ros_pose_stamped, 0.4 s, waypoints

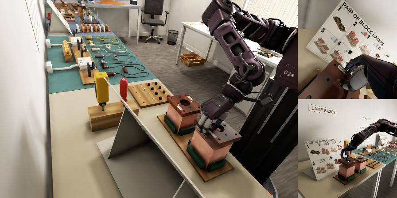R 545 -52 149, 0 0 -100, 98 -18 0, 23, tips 13 22 104, 19 58 105, 5 58 105, -9 35 47, -18 35 43. Base. Camera 957 131 519, -53 -63 -57, -80 59 10
pose: {position: {x: 0.5452, y: -0.0521, z: 0.1486}, orientation: {x: 0.769, y: 0.639, z: -0.001, w: 0.001}}
gripper: {position: 0.0233}
thumb: {thumb_x: 0.0128, thumb_y: 0.0223, thumb_z: 0.1040}
index: {index_x: 0.0195, index_y: 0.0582, index_z: 0.1048}
middle: {middle_x: 0.0054, middle_y: 0.0581, middle_z: 0.1046}
ring: {ring_x: -0.0087, ring_y: 0.0351, ring_z: 0.0471}
little: {little_x: -0.0181, little_y: 0.0346, little_z: 0.0431}
base: {forward: 0.0000, left: 0.0000, turn_left: 0.000}

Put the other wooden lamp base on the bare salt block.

pose: {position: {x: 0.5457, y: -0.0516, z: 0.1431}, orientation: {x: 0.769, y: 0.639, z: -0.018, w: -0.009}}
gripper: {position: 0.0083}
thumb: {thumb_x: 0.0138, thumb_y: 0.0298, thumb_z: 0.1020}
index: {index_x: 0.0191, index_y: 0.0545, index_z: 0.1040}
middle: {middle_x: 0.0052, middle_y: 0.0553, middle_z: 0.1038}
ring: {ring_x: -0.0084, ring_y: 0.0348, ring_z: 0.0473}
little: {little_x: -0.0178, little_y: 0.0346, little_z: 0.0430}
base: {forward: 0.0002, left: -0.0001, turn_left: 0.000}
